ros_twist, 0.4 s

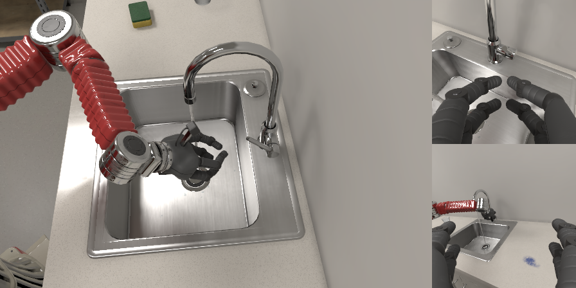R 384 18 1244, 31 95 -7, 94 -31 -12, 126, tips 18 -74 147, 18 74 147, -18 74 147, -18 -74 147. L 449 657 1040, 26 72 -64, 94 -34 0, 6, tips 18 11 147, 18 -11 147, -18 -11 147, -18 11 147. Camera 733 347 1754, -36 40 -85, 77 64 -2

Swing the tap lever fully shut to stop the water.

right_twist: {linear: {x: 0.000, y: 0.000, z: 0.000}, angular: {x: 0.00, y: 0.00, z: 0.00}}
right_gripper: {position: 0.126}
right_thumb: {thumb_x: 0.000, thumb_y: 0.000, thumb_z: 0.000}
right_index: {index_x: 0.000, index_y: 0.000, index_z: 0.000}
right_middle: {middle_x: 0.000, middle_y: 0.000, middle_z: 0.000}
right_ring: {ring_x: 0.000, ring_y: 0.000, ring_z: 0.000}
left_twist: {linear: {x: 0.004, y: 0.023, z: -0.016}, angular: {x: 0.02, y: 0.00, z: 0.00}}
left_gripper: {position: 0.000}
left_thumb: {thumb_x: 0.000, thumb_y: -0.031, thumb_z: -0.012}
left_index: {index_x: 0.000, index_y: 0.042, index_z: -0.019}
left_middle: {middle_x: 0.000, middle_y: 0.042, middle_z: -0.019}
left_ring: {ring_x: 0.000, ring_y: -0.042, ring_z: -0.019}
